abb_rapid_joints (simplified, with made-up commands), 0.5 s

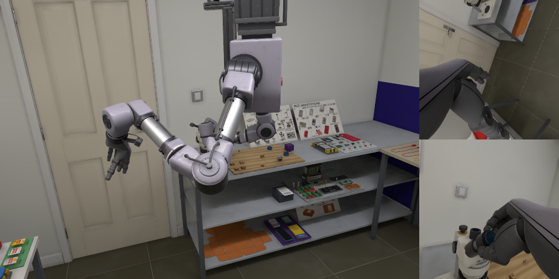R joints -17 12 99 -67 -84 126, 333 -505 1093, 36 -63 -68, -31 -77 56, 28, tips 16 24 124, 22 67 125, 5 68 125, -12 43 56, -28 40 51. L joints 8 49 127 68 -90 -59, 451 359 1212, 34 25 -90, -12 97 23, 96, tips 15 12 123, 26 -106 124, 5 -106 125, -16 -106 122, -40 -102 103. Torso joints 762. Base. Camera -55 1210 1639, 20 -92 -33, -98 -19 -5
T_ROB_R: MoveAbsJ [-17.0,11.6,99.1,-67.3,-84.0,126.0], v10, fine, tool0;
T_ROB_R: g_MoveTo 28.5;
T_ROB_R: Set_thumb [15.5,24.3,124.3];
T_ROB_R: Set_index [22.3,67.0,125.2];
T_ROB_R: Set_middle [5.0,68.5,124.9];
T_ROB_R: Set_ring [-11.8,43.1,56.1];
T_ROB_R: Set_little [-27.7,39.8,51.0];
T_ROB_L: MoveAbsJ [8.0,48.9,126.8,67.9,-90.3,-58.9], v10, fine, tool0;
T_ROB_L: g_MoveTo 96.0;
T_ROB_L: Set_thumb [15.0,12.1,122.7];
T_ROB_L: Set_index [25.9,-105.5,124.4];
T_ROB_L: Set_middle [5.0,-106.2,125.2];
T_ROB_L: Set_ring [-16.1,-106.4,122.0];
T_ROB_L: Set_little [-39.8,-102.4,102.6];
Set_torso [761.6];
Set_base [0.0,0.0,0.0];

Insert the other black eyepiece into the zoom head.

T_ROB_R: MoveAbsJ [-15.9,13.2,98.1,-64.0,-84.1,124.8], v30, fine, tool0;
T_ROB_R: g_MoveTo 13.9;
T_ROB_R: Set_thumb [18.8,52.3,115.2];
T_ROB_R: Set_index [21.3,52.9,121.3];
T_ROB_R: Set_middle [5.0,54.1,119.3];
T_ROB_R: Set_ring [-11.7,43.2,56.1];
T_ROB_R: Set_little [-27.3,39.5,51.7];
T_ROB_L: g_MoveTo 95.7;
T_ROB_L: Set_thumb [14.9,12.2,122.7];
T_ROB_L: Set_index [25.5,-106.2,124.2];
T_ROB_L: Set_middle [5.0,-106.3,125.1];
T_ROB_L: Set_ring [-16.6,-106.4,122.1];
T_ROB_L: Set_little [-39.7,-102.5,102.5];
Set_base [0.0,-0.1,0.0];
